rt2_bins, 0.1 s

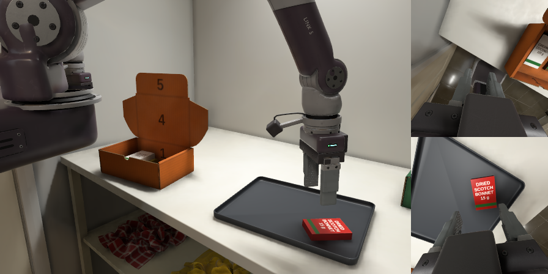R 389 -515 95, 4 -5 -100, -82 -57 0, 71. L 403 244 181, -1 0 -100, 16 -99 0, 31. Base. Camera -203 -615 362, 82 51 -27, 53 -85 -1

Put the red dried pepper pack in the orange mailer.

0 128 126 122 127 128 126 63 128 128 128 128 128 128 172 128 128 128
